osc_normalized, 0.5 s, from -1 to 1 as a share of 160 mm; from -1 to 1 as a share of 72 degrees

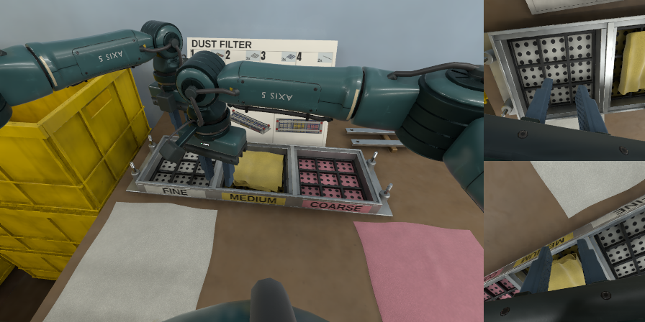R 436 87 114, 4 -4 -100, 31 95 -3, 34. L 578 194 119, -1 -7 -100, -34 -94 7, 32. Base. Head 6 43. Camera 112 8 464, 73 7 -68, 10 -100 0

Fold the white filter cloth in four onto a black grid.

[-0.283, 0.000, -0.007, 0.031, 0.019, -0.240, 0.37, -0.325, 0.372, 0.016, 0.042, -0.011, -0.245, 0.38, 0.000, 0.000, 0.000, 0.000, 0.000]
